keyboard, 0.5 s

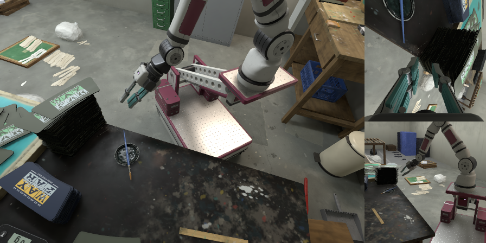R -174 509 472, -66 70 -28, -66 -72 -22, 25. Camera 660, 6 80 60, 100 -7 0

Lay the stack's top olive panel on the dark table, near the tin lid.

> a41 r39 w72 k7 q10 j16 z3
